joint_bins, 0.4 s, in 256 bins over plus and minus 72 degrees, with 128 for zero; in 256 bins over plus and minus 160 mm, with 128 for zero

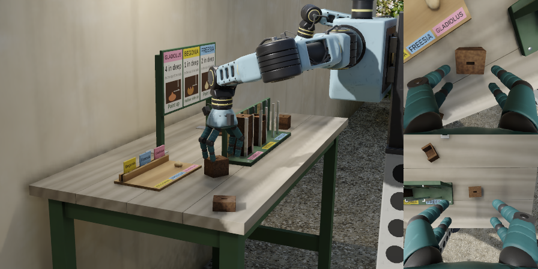R joints 87 104 -70 136 -85 88 -57, 351 -368 239, 26 0 -97, 0 -100 0, 74, tips 19 -45 131, 19 45 131, -19 45 131, -19 -45 131. L joints 88 79 -105 125 -100 76 -75, 373 300 71, 0 0 -100, -53 -85 0, 70, tips 18 43 131, 19 -43 131, -19 -43 131, -19 43 132. Torso joints 708. Base. Camera -214 1718 498, 41 -88 -24, -91 -42 0

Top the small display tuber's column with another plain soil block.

128 128 128 128 128 128 128 170 128 128 128 128 128 128 128 128 128 128 128 128 125 125 127 125 125 125 129 160 128 128 128 128 128 128 128 128 128 128 128 128 128 128 128 128
